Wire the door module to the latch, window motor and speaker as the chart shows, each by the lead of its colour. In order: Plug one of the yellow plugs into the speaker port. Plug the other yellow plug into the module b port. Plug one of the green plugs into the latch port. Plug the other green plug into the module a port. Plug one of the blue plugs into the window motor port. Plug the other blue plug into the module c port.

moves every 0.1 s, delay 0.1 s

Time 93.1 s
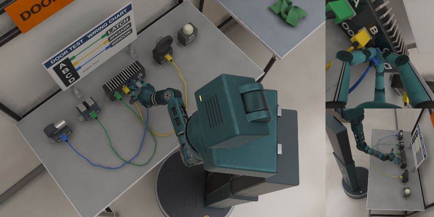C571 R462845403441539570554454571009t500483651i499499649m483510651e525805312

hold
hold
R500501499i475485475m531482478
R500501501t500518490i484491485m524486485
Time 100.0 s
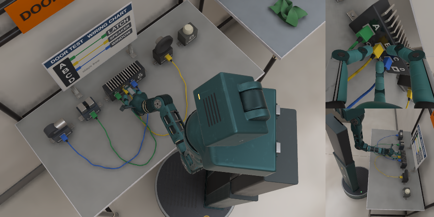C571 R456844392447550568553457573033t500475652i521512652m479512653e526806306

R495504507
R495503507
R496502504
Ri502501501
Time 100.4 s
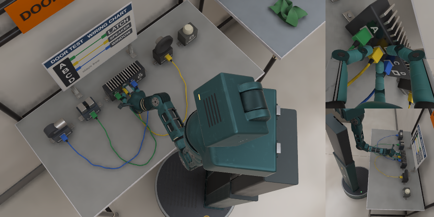C571 R454845395447550569554457573032t500475652i520511652m478512653e524806310

Ri504502502
hold
Rt500502500i501501502m503498500
Rt500505500i498499501m505497500
hold
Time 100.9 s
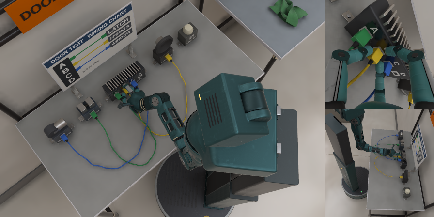C571 R454845395447550569554457573029t500476652i518510652m480512653e524806310

Rt500505500i497498501m505497500
Rt500499500i497498501m501500500
Rt500499500i497498501
Ri496498500m500500499
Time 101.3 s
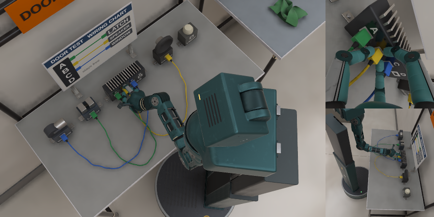C571 R453845395447550569554457573023t500479653i514508653m482511654e524806310

Ri495497500
Ri495497500
Ri495497500
Ri495497500
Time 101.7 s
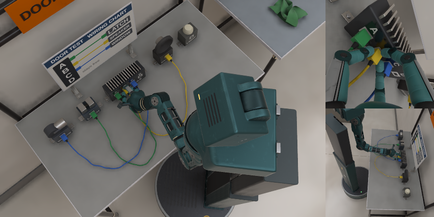C571 R453845395447550569554457573020t500478653i509505653m481511653e524806310

Rt500501499i498499499m502499499
Rt500509496i490494493m512493494
Rt500514494i485491488m518490490
Ri487492490m517490491
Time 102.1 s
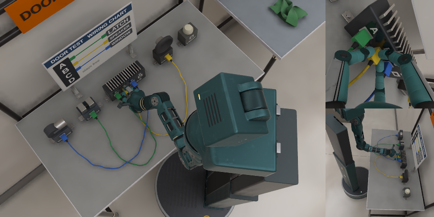C571 R453845395447550569554457573012t500480652i502501649m483510652e524806310

Rt500513494m518490490
Rt500516492i488493491m521488487
Rt500519491i485492489m524486485
hold
Rm524486485
hold
R500501501499498500500
R499501504499493499500
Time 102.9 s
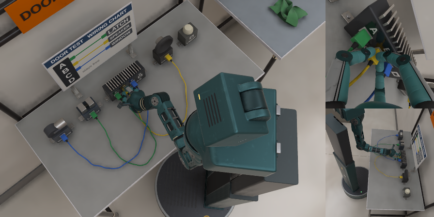C571 R453845395447550569554457573009t500482652i500500648m483510652e524806310

R497502507499493499500t500520489i485491487m525484483
R494502510t500523487i482490484m528483480
R492503511500499500500t500525485i479488482m531481477
Rt500526484i477486477m532481475
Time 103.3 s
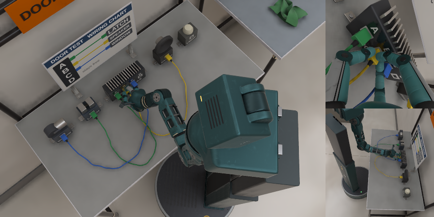C571 R453845396443551564548458577009t500481652i500500648m484509651e523805313

R494502509i477487478
R497501506
R499501503
R501500501
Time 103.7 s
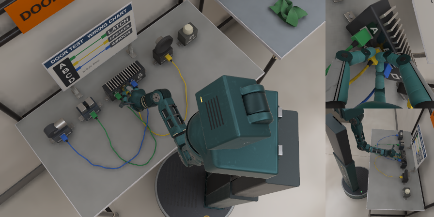C571 R453845396443551564549458576009t500482651i500500647m484509651e523805313

R502500500
hold
hold
R499501503500497499500
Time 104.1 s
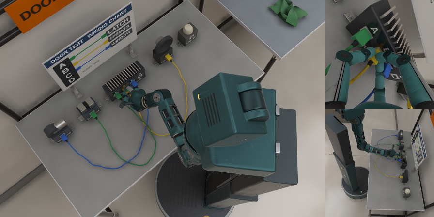C571 R453845396442550564548457577009t500482651i499500647m484509651e523805312

R497502506500496499500
R494502509
R491503512
R491503513
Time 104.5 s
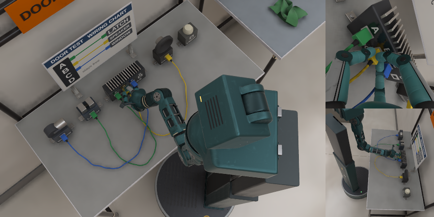C571 R453845395442551563547457578009t500482651i500500647m484509651e523805314

R491503513
hold
hold
hold
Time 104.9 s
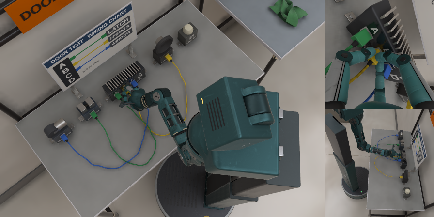C571 R453845396442551563547458578009t500482651i499500647m484509651e522805315

hold
hold
hold
R496503507
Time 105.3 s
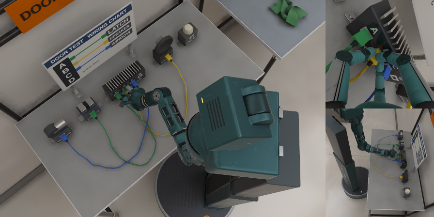C571 R453845396441551563546457578009t500482651i499499646m484509651e522805315

R499502503
R501501500
R503501498
hold
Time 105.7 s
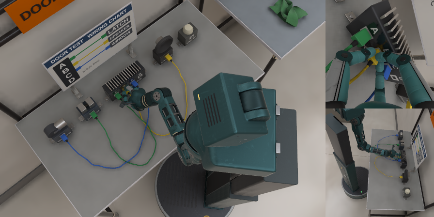C571 R453845396441551563546457578009t500482651i499500647m484509651e523805313

hold
R501501499t500520489i482490484m525485483
R499500500t500507497i494496496m509495496
Rt500499500i501500500m499500500
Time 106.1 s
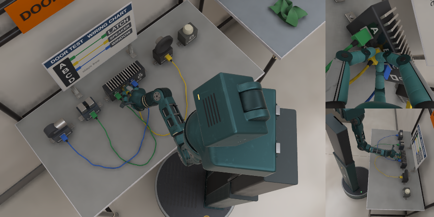C571 R453845396441550563546457578009t500482651i499499647m484509651e523805313

Rt500499500i501501500
Rt500499499i502501500m499501499
Rt500498499i503502500m498501499
R500500501t500496500i504502501m496502500
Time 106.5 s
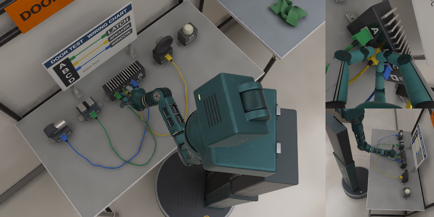C571 R453845396441551562545457578012t500479651i500500647m482510652e523805313

hold
Rt500499500i502501500m496502500
Rt500502500m496502500
Rt500503500m495503501
Rm495503501
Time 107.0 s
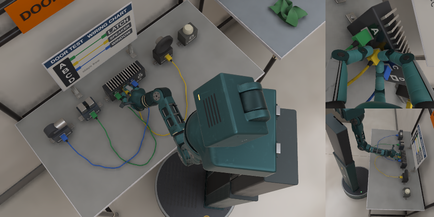C571 R453845396441551562545457578016t500477651i504502647m481511651e523805314

R502499500
R506493495m495503501
R511486490
R515479485i502501501m498501501
R517476482t500498500i511506503m502499500
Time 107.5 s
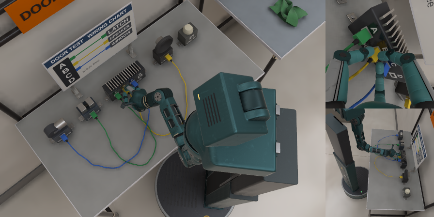C571 R455842393441551562545457578019t500479651i504502647m476514652e524806311

R518473482i514508504m504498500
R518470483t500498501i513508504
R519465485
R519463488t500499501i505503502
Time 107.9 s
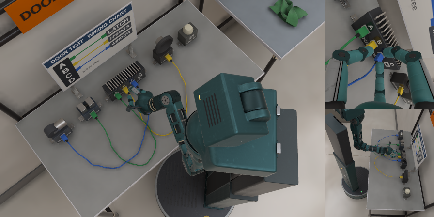C571 R462831386441551562545457578027t500477652i516509651m479512652e527806303

R516468490m500500501
R512476493
R506487496
R502496499
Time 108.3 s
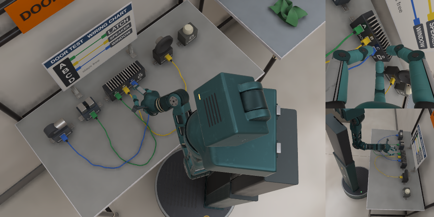C571 R469818381441551562545457578031t500476653i520512653m479512653e528806300

hold
hold
R499508507500499500500t500498500i501501500m499501500
R499517514500498500500
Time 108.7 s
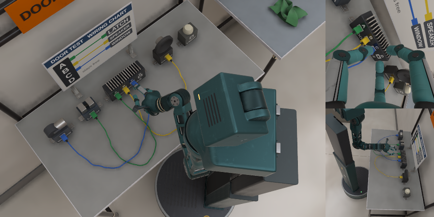C571 R470817381441551562545457578031t500476653i521512653m479512653e528806300

R499524520500497501500
R498528522500496501500
R498530523500496500500
R498529523500496500500
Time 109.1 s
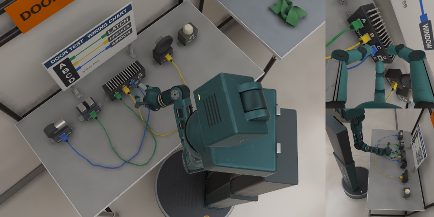C571 R469827389437550559542458580034t500474653i522512653m478513653e527806306

R498527522501497500500
R496525520501498500500
R494521516500498499500
R493516513
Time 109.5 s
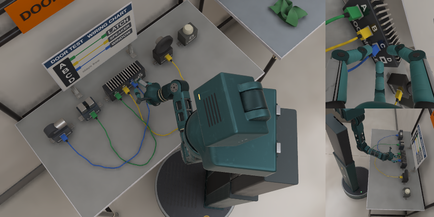C571 R468839398434550557538457582034t500474653i522512653m478513653e525805314

R492512510
R492510508500500500500
R493508506
R494507506
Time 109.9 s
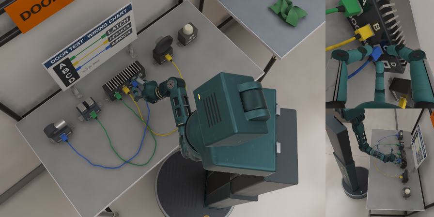C571 R465844402434550556537457582034t500474653i522512653m478513653e524804320

R496505504
hold
Ri504502502
hold
Rt500503500i501501502m503498500
Rt500505500i498499502m505497500
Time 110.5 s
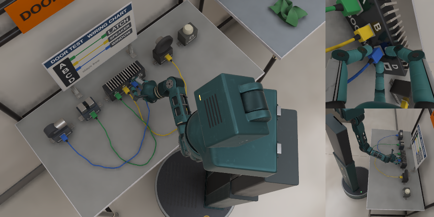C571 R464845403434550556537457582032t500474653i519511651m478513653e523804322

Rt500505500i498499501
Ri497498501m505497500
Rt500500499i496498500m505497499
Rm501499499
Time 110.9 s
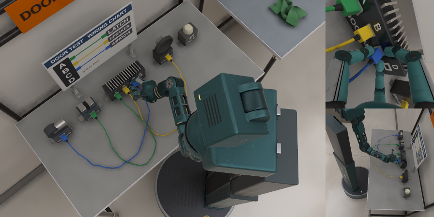C571 R464845404434550556537457582024t500478653i515509652m482510653e523804322

Ri496498500
Ri496498500
Ri496498500
Rt500500501i496498500
